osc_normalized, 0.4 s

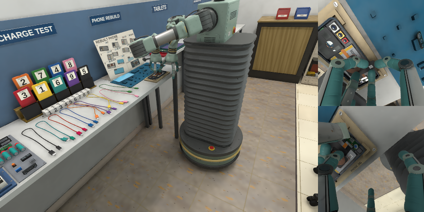R 290 163 824, 13 4 -99, -95 -27 -14, 140, tips 0 -78 147, 68 39 146, -67 39 146. L 405 182 818, 9 -1 -100, 100 -4 9, 17, tips 0 17 132, 14 -7 132, -14 -7 132. Base. Camera -327 1200 1310, 49 -68 -54, -84 -54 -8

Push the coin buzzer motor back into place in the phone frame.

[-0.014, -0.001, -0.035, 0.000, 0.000, 0.000, -0.97, 0.000, 0.000, 0.000, 0.000, 0.000, 0.000, 0.000, 0.000, 0.000, 0.000, 0.000, 0.000, 0.000, 0.000, 0.000, 0.98, 0.000, 0.000, 0.000, 0.000, 0.000, 0.000, 0.000, 0.000, 0.000, 0.000, 0.000, 0.000]
